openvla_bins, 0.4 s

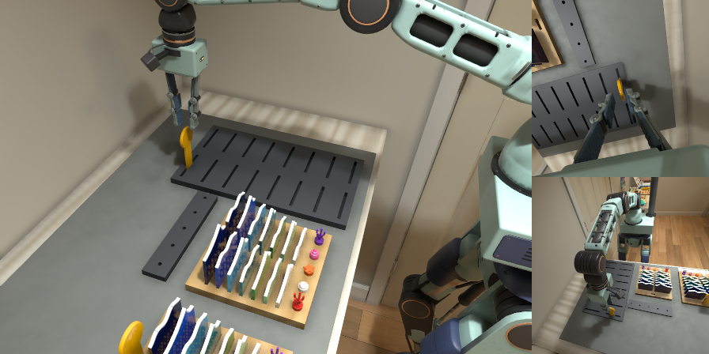R -181 -134 952, -6 75 66, -94 -26 21, 26. Base. Camera 688, 4 -76 -65

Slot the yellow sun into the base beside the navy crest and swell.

127 135 134 128 128 128 47 128 128 128
